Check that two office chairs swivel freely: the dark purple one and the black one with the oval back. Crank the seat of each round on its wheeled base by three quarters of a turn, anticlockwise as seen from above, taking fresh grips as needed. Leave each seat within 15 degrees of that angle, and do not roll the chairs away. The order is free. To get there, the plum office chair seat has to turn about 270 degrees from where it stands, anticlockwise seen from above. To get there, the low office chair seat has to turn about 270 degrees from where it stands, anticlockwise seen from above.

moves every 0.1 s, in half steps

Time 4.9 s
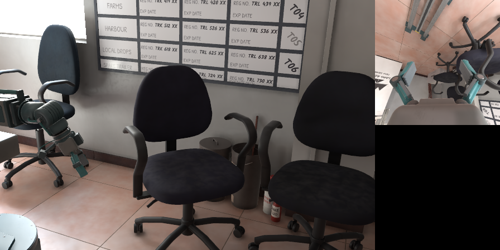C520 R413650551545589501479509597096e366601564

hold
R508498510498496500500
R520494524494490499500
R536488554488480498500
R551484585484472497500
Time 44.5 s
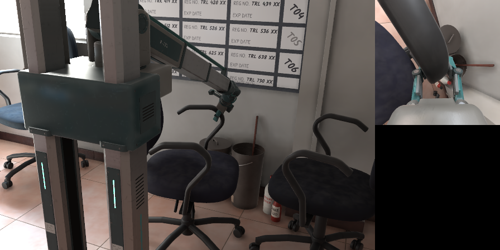C520 R542661741478579558557462573041e542606689

R393502559498450498500
R388502552498448498500
R386502541500448498500
R383502535500448498500
R379502524500448498500
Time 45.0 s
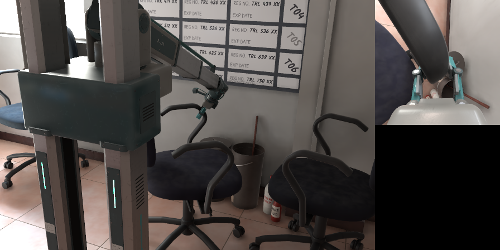C520 R517661751459579547528462588041e530606704

R379502517500448498500
R376502507500448498500
R378502499500448498500
R378502489500448498500
R380502479500448498500
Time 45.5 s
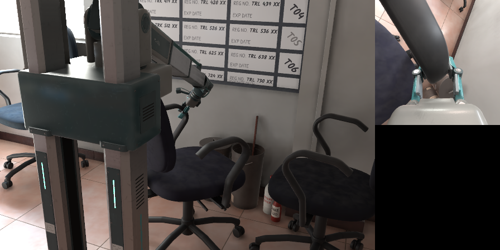C520 R491661751446579529495462592042e514607713

R380502469500448498500
R383502461500448498500
R385502451500448500500
R389502444500448500500
R394502435500448498500
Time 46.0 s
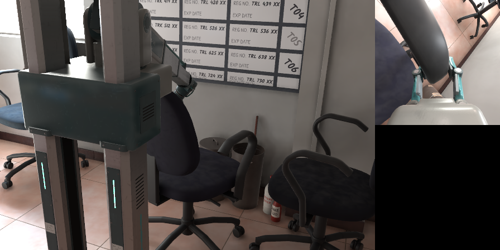C520 R466661742439579508463462585042e495606715

R400502428500448498500
R405502421500448498500
R413502414500448498500
R423502414500452498500
R436502420500456498500
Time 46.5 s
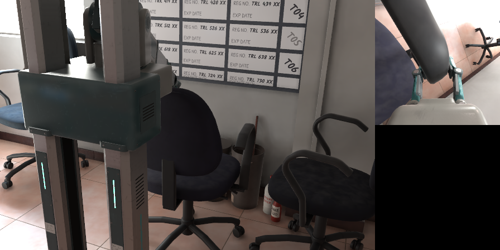C520 R446661725440579487436462566042e477606710

R451502436500464498500
R467502451500474498500
R481502472500482498500
hold
hold
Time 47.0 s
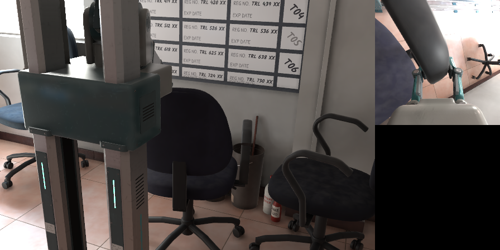C520 R439661715443579477426462555042e469606705

R498502500
hold
hold
R500502502500496498520
hold
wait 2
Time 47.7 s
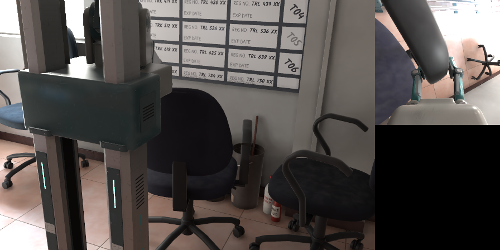C520 R439662715443579477425462554049e468606706

hold
R500498498
R508490502500502500534
R521474506502504500500
R542456512504512501500
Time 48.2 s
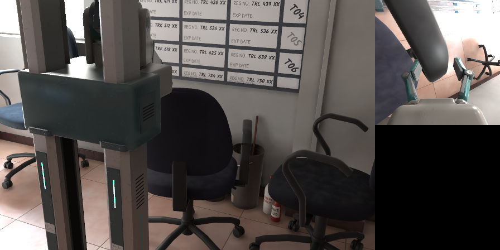C520 R440660715443579477425462554078e469604706

R562442514508526502500
R573440514512538502500
R571444512514542503500
R566454509514544501500
R562464506515546499500
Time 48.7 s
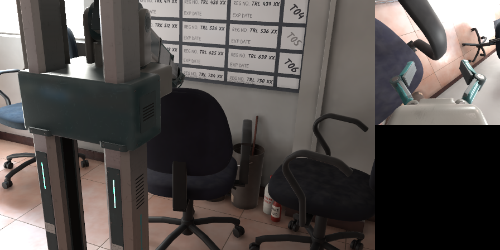C520 R454648718439579498441456568096e484593697

R558470505513546496500
R558474503513546496500
R557478503513544494500
R555480500514544492500
R553480498514546490500
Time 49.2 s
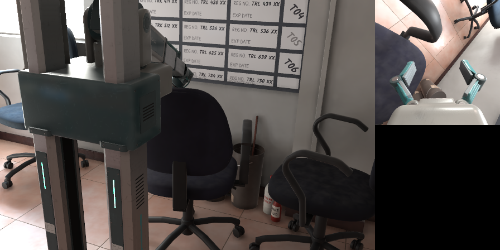C520 R466642719446580526465451580096e491587682

R555482498512546490500
R556484496512546490500
R556486496510544488500
R554486494509544487500
R554486494507544485500
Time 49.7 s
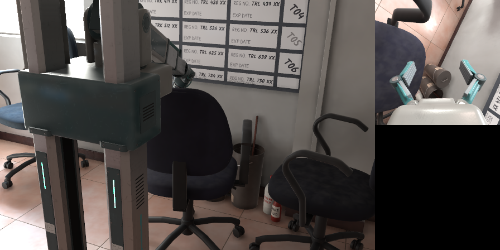C520 R478639718465581548489446583096e491583669

R556488493507546485500
R556488493505546485500
R559490491505546485500
R559490489503544484500
R559492489501544484500
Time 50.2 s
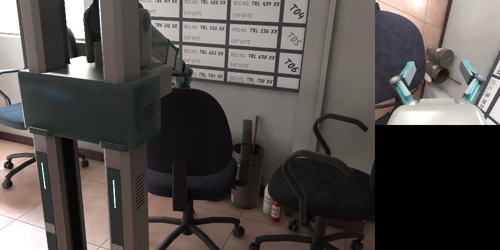C520 R491637716492581558511443581096e488580661

R561492487499544484500
R561492487497544483500
R564494486495546483500
R567494482493546482500
R569496481493546482500
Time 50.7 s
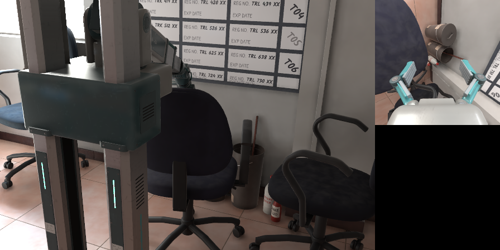C520 R505635713521582554530442576096e486579660

R573496479491544484500
R576498478489544484500
R580498477487546485500
R585500473484546487500
R591500473484546487500
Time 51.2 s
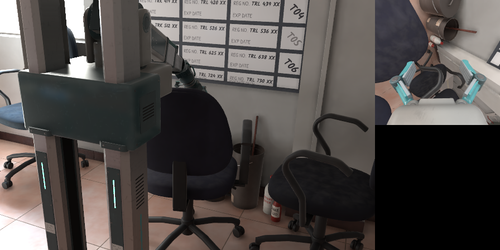C520 R521634708544582536548444568096e489578665

R599502470484544489500
R608502468482544488500
R614506467481544490500
R616508469481544492500
R614512471483544495500
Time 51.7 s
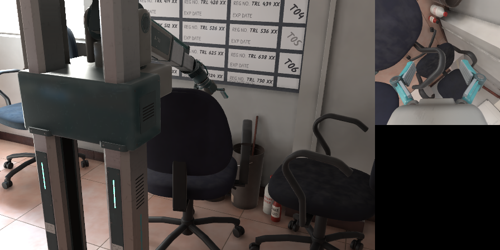C520 R544635701558581509564448556096e502580674

R605514475482546497500
R592518479484546497500
R574520484486544499500
R554522486490538500500
R534518490492530500500
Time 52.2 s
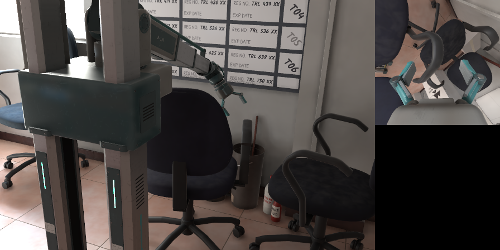C520 R563639696557580481579452538096e520585686

R520514494494520501500
R509510496
R502504498498506500500
R500502498500502500500
hold
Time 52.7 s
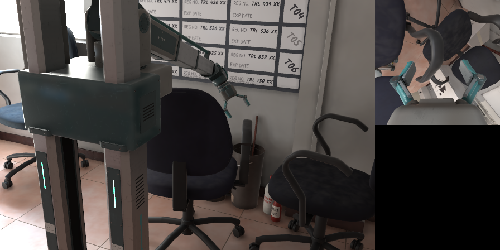C520 R565641695555579474583453531096e524587689

R500500500
hold
R502504498
R520526492
R538550483500502498500
R552568475
R554572474502502498460
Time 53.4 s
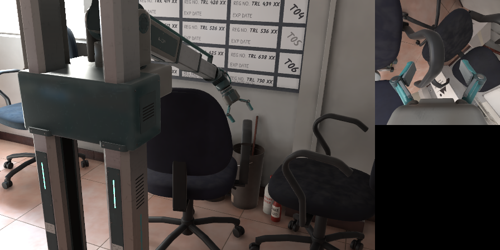C520 R571648693555579474583453531096e528593688

R543558480502500498460
R529542485500500498460
R516524493500500498460
R507510497500500500460
R502502500500500500460
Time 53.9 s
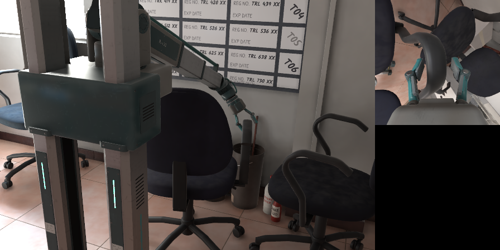C520 R577657690556579474582452530055e534601685

R500500500500500500460
R502498500500500500460
R502498502500500500490
R502498502500500500490
R502498500500500500490
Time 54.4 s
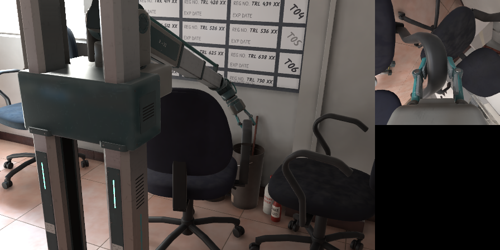C520 R576657690556579474582451530041e533602685

hold
hold
R499498514500494502500
R496498532500488502500
R489498557500478502500
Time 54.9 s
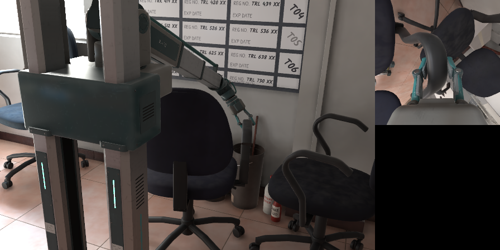C520 R576657691557579476581451532041e533602685

R483498576500470502500
R474498595498462502500
R464498605498456502500
R454498611498452500500
R446498610498452500500
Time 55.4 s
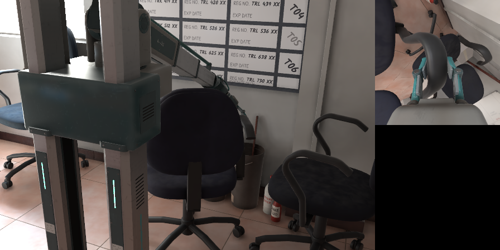C520 R570657710561579492570451552041e525602694

R439498604498452502500
R434498601498452502500
R427498596498452502500
R419498592498450500500
R414498587498450500500
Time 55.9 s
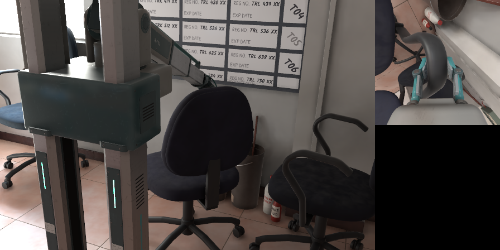C520 R555657730561579513548451573041e512602702

R409498580498450500500
R402498573498450502500
R398498566498450502500
R393498559498450500500
R390498552498450500500
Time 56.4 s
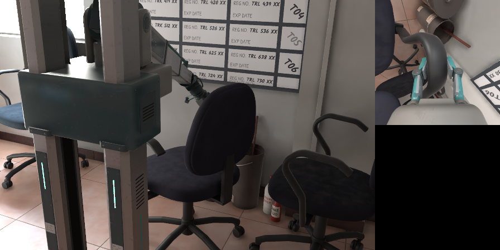C520 R534657744552579533520451585041e497602704

R388498544496450499500
R385498537496450499500
R381498528496450499500
R380498520498450498500
R380498510498450498500
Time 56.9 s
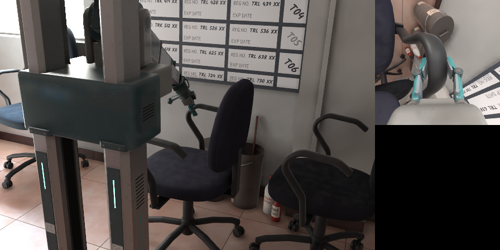C520 R509657750537579549490451586041e483602700

R380496501498450498500
R380496491496450497500
R381496483496450497500
R383496473496450497500
R386496466497450495500
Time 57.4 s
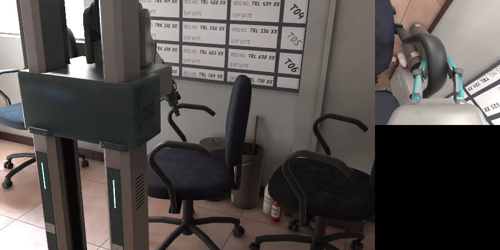C520 R484657748518578559461450577041e470601692

R388496456497450495500
R393496451497450495500
R402496447497452495500
R416496447499458496500
R437496457499466496500
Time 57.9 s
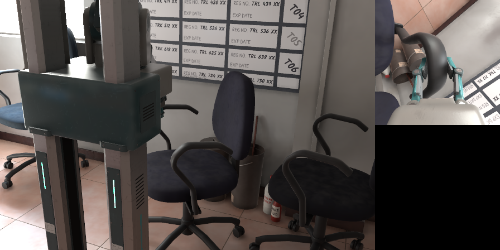C520 R462657737498578562438450560041e461601680

R455496467499474496500
R473496481
hold
R494496497
hold
hold
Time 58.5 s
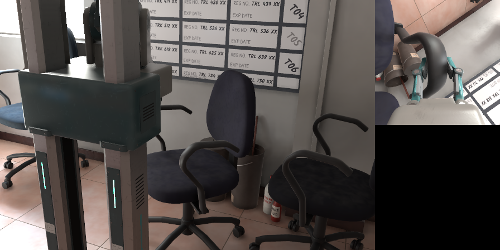C520 R456657733492578562432450554041e459600676

R498496500499496496520
hold
hold
hold
R500502500
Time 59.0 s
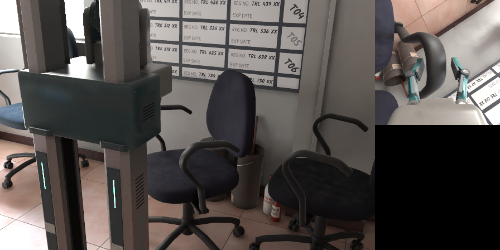C520 R456656733492579561431452553062e459600676

hold
R501492494500498500534
R503476482
R505452464
R506428446
R508410438
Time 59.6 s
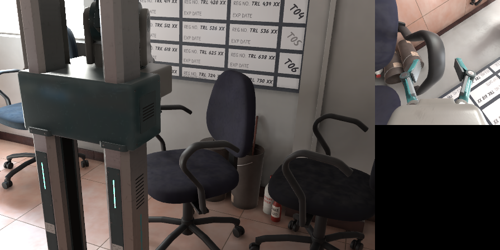C520 R456650728492579561430452553082e459593671

R508400436
R510396439
R509394443
R509392445
R507390451
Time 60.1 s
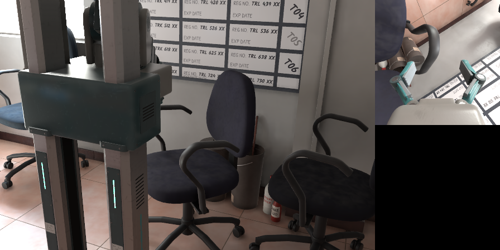C520 R458627715492579561430452553096e461573657

R506398458
R504416470
R502442480
hold
hold
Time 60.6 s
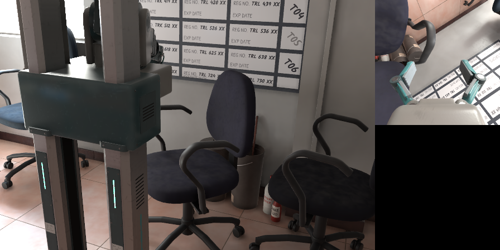C520 R459611708492579561430452553096e461558650

hold
hold
hold
hold
hold
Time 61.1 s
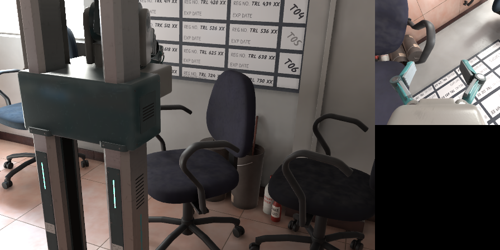C520 R459611708492579561430452553096e461558650

hold
hold
hold
hold
hold
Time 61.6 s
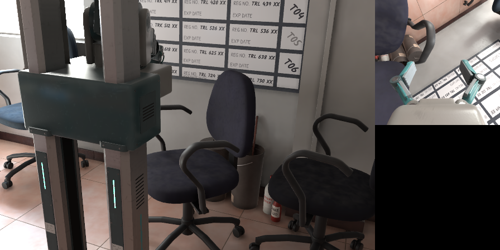C520 R459611708492579561430452553096e461558650

done
